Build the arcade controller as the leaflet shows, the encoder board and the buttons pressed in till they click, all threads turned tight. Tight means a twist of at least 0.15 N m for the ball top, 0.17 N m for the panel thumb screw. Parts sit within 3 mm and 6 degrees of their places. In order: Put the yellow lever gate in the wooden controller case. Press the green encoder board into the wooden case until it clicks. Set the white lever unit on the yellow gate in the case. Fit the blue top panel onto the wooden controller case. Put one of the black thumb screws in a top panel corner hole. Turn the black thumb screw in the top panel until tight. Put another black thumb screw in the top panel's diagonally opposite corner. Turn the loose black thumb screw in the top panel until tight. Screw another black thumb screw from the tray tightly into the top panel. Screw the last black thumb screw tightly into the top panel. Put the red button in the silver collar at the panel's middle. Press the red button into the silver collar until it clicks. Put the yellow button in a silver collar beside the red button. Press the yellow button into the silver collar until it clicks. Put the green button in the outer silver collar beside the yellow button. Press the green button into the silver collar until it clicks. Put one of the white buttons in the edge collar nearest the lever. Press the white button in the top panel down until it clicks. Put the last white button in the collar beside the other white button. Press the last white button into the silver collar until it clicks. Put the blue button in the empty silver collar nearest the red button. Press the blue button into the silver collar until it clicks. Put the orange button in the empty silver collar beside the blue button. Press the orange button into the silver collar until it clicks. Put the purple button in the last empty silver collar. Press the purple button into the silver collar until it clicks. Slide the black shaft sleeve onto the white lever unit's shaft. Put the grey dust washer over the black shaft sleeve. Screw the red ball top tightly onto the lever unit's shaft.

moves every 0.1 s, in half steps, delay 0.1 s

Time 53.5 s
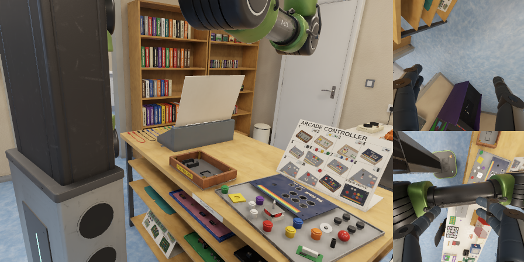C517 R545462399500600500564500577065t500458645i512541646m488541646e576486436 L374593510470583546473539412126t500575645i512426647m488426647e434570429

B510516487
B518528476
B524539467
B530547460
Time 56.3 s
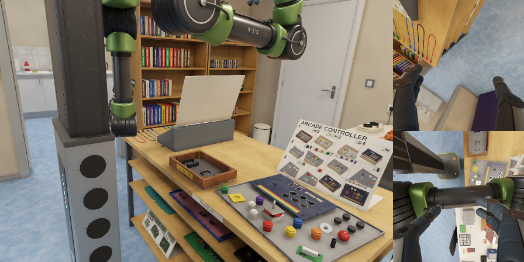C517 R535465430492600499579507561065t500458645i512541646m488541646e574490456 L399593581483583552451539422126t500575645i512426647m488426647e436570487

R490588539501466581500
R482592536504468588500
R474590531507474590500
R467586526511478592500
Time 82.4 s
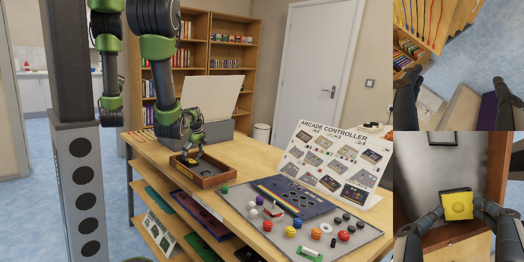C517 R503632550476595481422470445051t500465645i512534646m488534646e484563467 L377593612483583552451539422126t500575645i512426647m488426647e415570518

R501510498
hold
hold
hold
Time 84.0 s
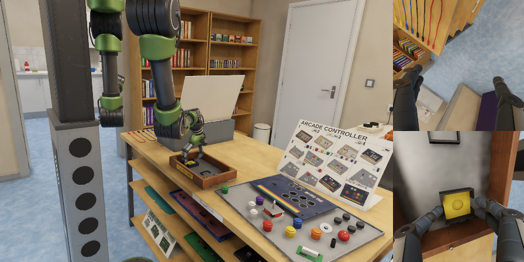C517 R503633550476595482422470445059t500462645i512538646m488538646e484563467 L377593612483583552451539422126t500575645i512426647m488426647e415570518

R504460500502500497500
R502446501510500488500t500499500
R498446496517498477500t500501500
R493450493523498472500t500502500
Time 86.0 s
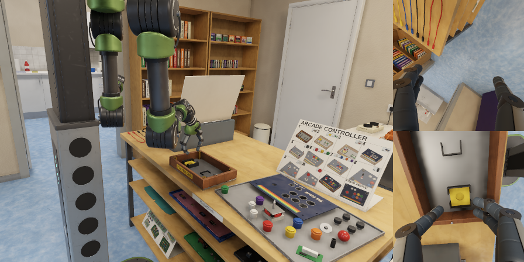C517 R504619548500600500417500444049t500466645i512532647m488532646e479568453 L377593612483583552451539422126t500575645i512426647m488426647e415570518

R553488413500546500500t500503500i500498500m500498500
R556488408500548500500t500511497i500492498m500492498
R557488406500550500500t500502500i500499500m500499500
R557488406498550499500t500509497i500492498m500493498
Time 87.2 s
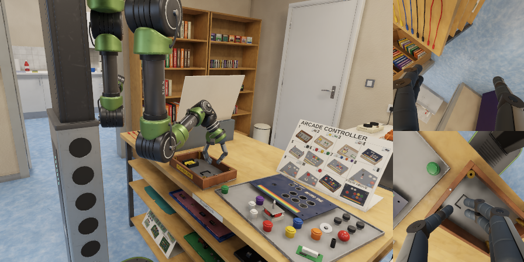C517 R531615506500600500402500520021t500481645i512519646m488519646e477570433 L377593612483583552451539422126t500575645i512426647m488426647e415570518

R558502404498550499500
R558504404498550499500
R555504405498550499500
R557504406498550499500
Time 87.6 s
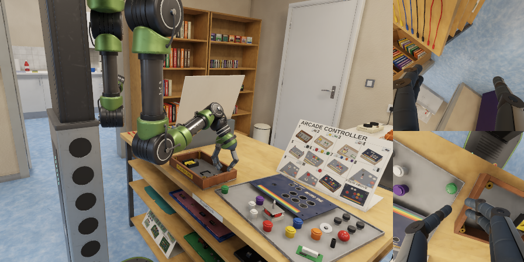C517 R541615491500600500412499547024t500479645i512520647m488519646e475570430 L377593612483583552451539422126t500575645i512426647m488426647e415570518

R557504406498550499500
R557504406498550499500
R557504406498548499500
R557504406498550499500
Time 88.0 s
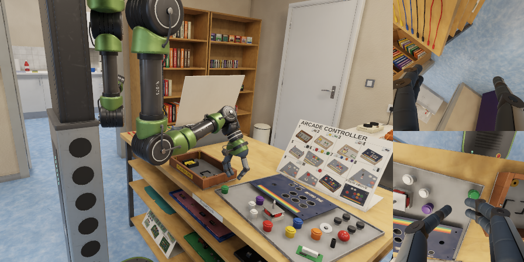C517 R550616476500600500428499570024t500479645i512520647m488519646e475570430 L377593611483583552451539422126t500575645i512426647m488426647e415570518

R558504404498550499500
R558504404498550499500
R558504404498550499500
R557504406498550499500
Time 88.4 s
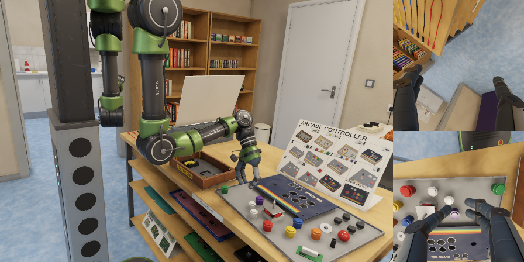C517 R560617461500600500450500587024t500479645i512520647m488519646e477570432 L377593611483583552451539422126t500575645i512426647m488426647e415570518

R557504406498550499500
R557506406500550500500
R557508406500550500500
R557510406498550499500
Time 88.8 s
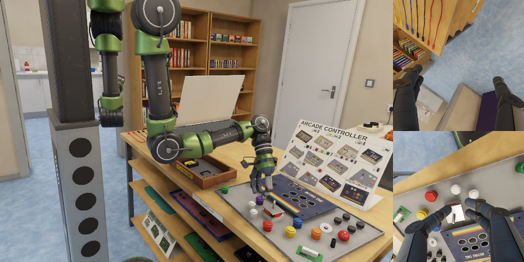C517 R569618446500600500476500597024t500479645i512520647m488519646e484570435 L378593611483583552451539422126t500575645i512426647m488426647e415570518

R557512406498548499500
R556514408498548499500
R556516408498550499500
R556518408498550499500
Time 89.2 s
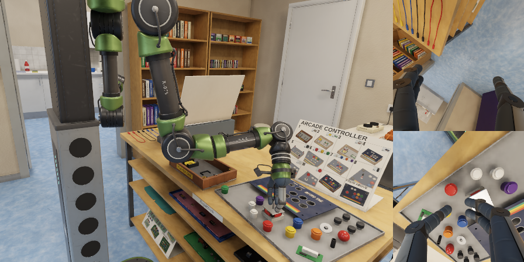C517 R579620431500600501504500600024t500479645i512520647m488519646e494569435 L378593611483583552451539422126t500575645i512426647m488426647e415570518

R556518408498550499500
R556518408500550500500
R555518409500548500500
R550516413500546500500
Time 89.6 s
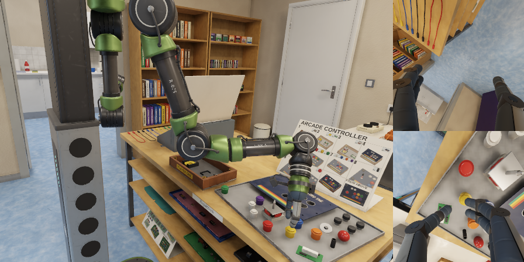C517 R588623416500600500531500595024t500479645i512520647m488519646e507565432 L378593611483583553451539422126t500575645i512426647m488426647e415570518

R542512427498538499500
R531508447498530499500
R518504469
hold
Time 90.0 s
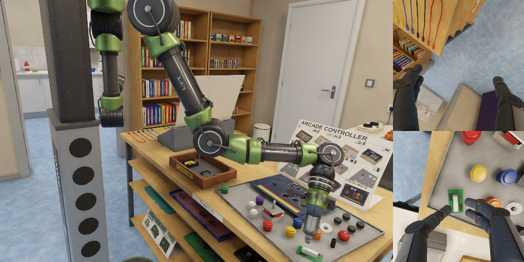C517 R596626404500600500552500585024t500479645i512520647m488519646e520560428 L378593611483583553451539422126t500575645i512426647m488426647e415570518

hold
R498498499
hold
hold
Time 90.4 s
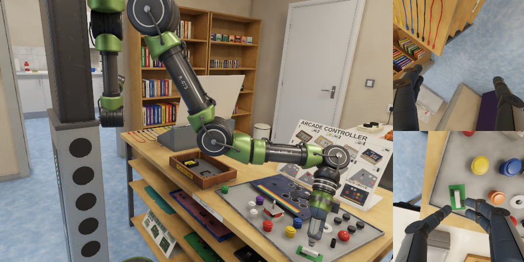C517 R597626402500600500555500583024t500479645i512520647m488519646e522559427 L378593611483583553451539422126t500575645i512426647m488426647e415570518

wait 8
R497498501
hold
hold
hold
R498514499500502500500
R497530498
R497542498
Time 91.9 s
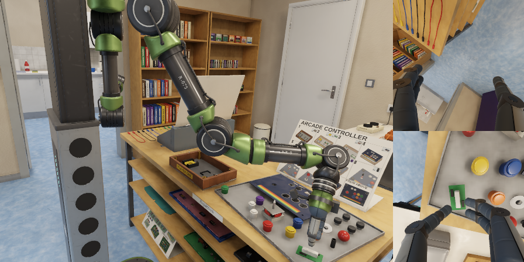C517 R597626402500600500555500583024t500479645i512520647m488519646e522559427 L378593611483583553451539422126t500575645i512426647m488426647e415570518

R497544498
R497542498
R497538501
R497524501
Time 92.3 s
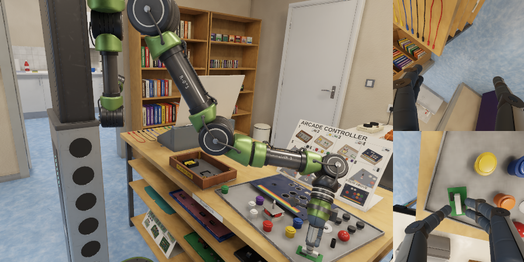C517 R596634402500600500556500583024t500479645i512520647m488519646e523558426 L378593611483583553451539422126t500575645i512426647m488426647e415570518

hold
R498502499
Rt500504500i500496500m500496500
Rt500505500i500495500
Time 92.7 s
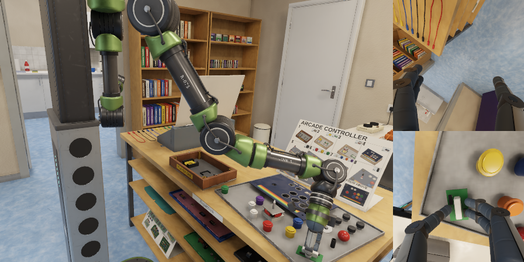C517 R596637402500600500556500583024t500479645i512520647m488519646e524558426 L378593611483583553451539422126t500575645i512426647m488426647e415570518

Rt500505500i500495500m500495500
Rt500505500i500495500m500495500
Rt500505500i500495500m500495500
Rt500505500i500495500m500495500
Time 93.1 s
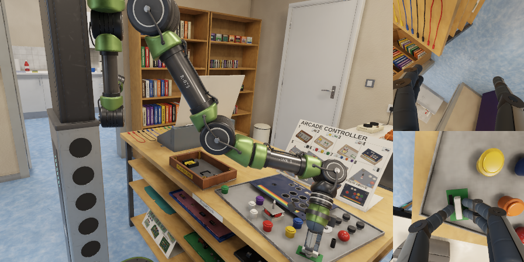C517 R596637402500600500556500583013t500484645i512515647m488514646e524558426 L378593611483583553451539422126t500575645i512426647m488426647e415570518

Rt500501500i500499500m500499500
Rt500506497i500495498m500496498
Rt500512494i500491496m500491496
Rt500516492i500487494m500488494
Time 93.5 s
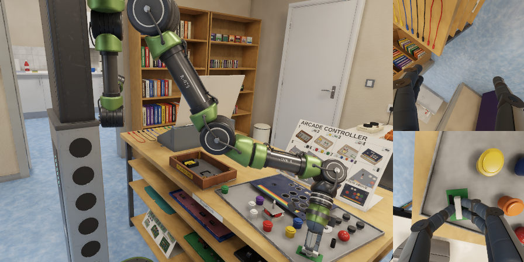C517 R596637402500600500556500583008t500487645i512512647m488512647e524558426 L378593611483583553451539422126t500575645i512426647m488426647e415570518

Rt500514493m500488495
Rt500514494
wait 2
R497474501
R495450504500498500500
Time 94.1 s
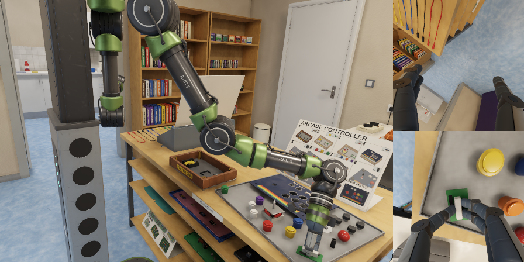C517 R596637402500600500556500583006t500488644i512512646m488512646e524558426 L378593611483583553451539422126t500575645i512426647m488426647e415570518

R486436522500486500500
R473440542500472500500
R461450561500458500500
R454458568500452500500
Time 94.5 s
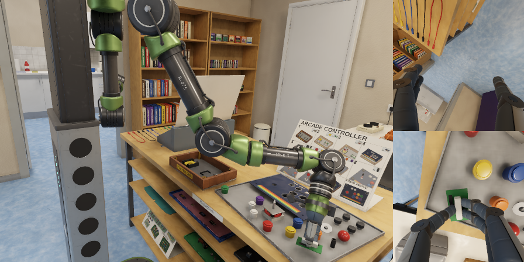C517 R596630404500600500553500585006t500488644i512512646m488512646e519560428 L378593611483583553451539422126t500575645i512426647m488426647e415570518

R454464573500450500500
R454468573500448500500
R454468573500448500500
R454470573502448501500
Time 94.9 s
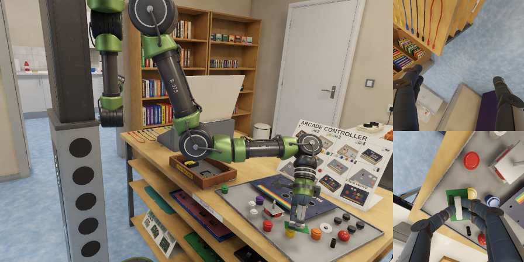C517 R588622416500600499526500597006t500488644i512512646m488512646e506566432 L377593611483583553451539422126t500575645i512426647m488426647e415570518

R452472572502450501500
R453474574502450501500
R453476574500450500500
R453480574500448500500
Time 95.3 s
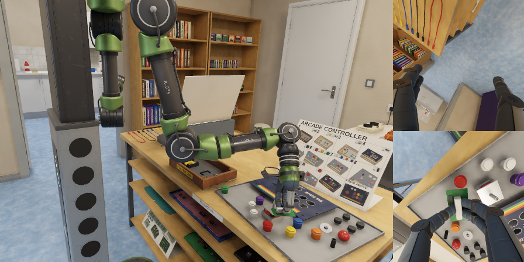C517 R581618428500600500497500600006t500488644i512512646m488512646e495569434 L378593611483583553451539422126t500575645i512426647m488426647e415570518

R453484574500448500500
R452488576502448501500
R451490578502450501500
R451490578502450501500
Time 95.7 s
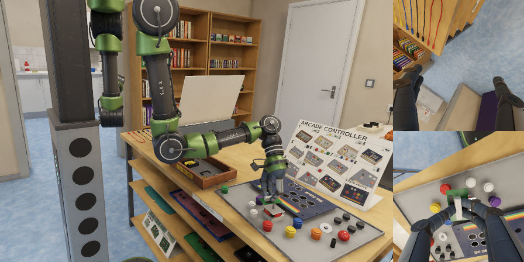C517 R573615440500600499468501595006t500488644i512512646m488512646e486570434 L377593611483583552451539422126t500575645i512426647m488426647e415570518

R452490576501450498500
R452492576501448498500
R452492576503448499500
R452492576502448501500
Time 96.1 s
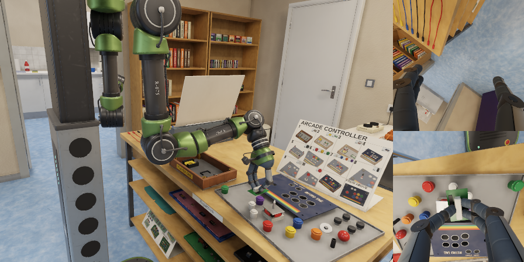C517 R567614452500600499446501584006t500488644i512512646m488512646e478570433 L378593611483583552451539422126t500575645i512426647m488426647e415570518

R452492576502450501500
R452492576502450501500
R452492576502450501500
R452492576502448501500
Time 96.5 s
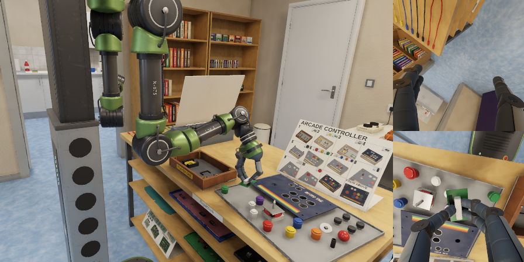C517 R558613466500600499422501563006t500488644i512512646m488512646e474570430 L377593611483583552451539422126t500575645i512426647m488426647e415570518

R452490576502448501500
R452492576502448501500
R452494576502450501500
R452498576502450501500
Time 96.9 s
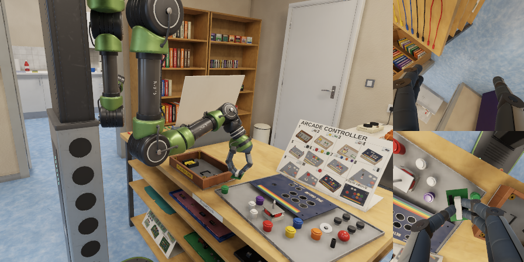C517 R551611478500600499407500538006t500488644i512512646m488512646e472570428 L377593611483583552451539422126t500575645i512426647m488426647e415570518

R453502574503450499500
R453506574503448499500
R454512573502448501500
R454518573500448500500
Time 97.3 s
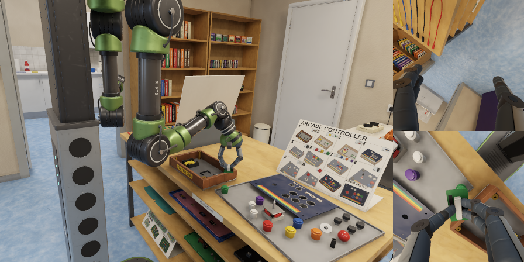C517 R543611491500600500401500510006t500488644i512512646m488512646e472570427 L377593612483583552451539422126t500575645i512426647m488426647e415570518

R454522573502450501500
R454526573502450501500
R454528573502450501500
R455530571502448501500
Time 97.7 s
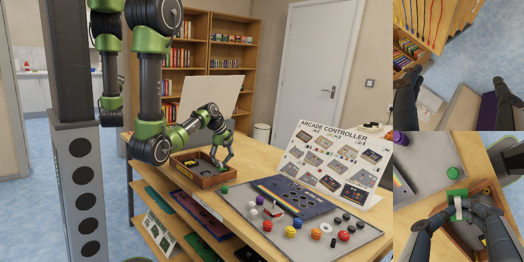C517 R537614501500600499401500485006t500488644i512512646m488512646e474570427 L377593611483583552451539422126t500575645i512426647m488426647e415570518

R455530571502450501500
R457528568503452499500
R464522557503460499500
R470516543502468501500
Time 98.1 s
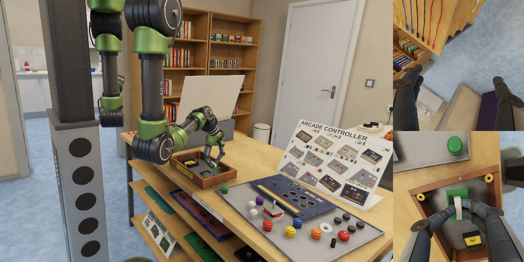C517 R529620515500600499411500455006t500488644i512512646m488512646e476570430 L377593612483583552451539422126t500575645i512426647m488426647e415570518

R481510526502480501500t500513495i500487494m500487495
hold
hold
hold
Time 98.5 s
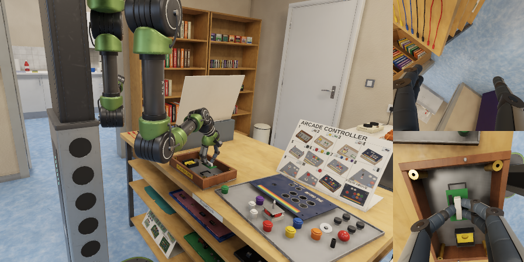C517 R525622521500600500418500443006t500488645i512511646m488511646e476570432 L377593612483583552451539422126t500575645i512426647m488426647e415570518

hold
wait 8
R500498496
hold
hold
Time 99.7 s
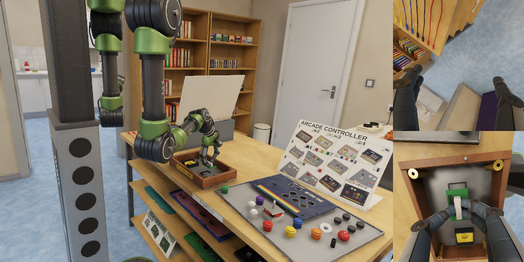C517 R525622521500600500418500442006t500488645i512511646m488511646e476570432 L377593612483583552451539422126t500575645i512426647m488426647e415570518

hold
hold
R501508498500500504500
R501516498500500512500
R504528498499500521500
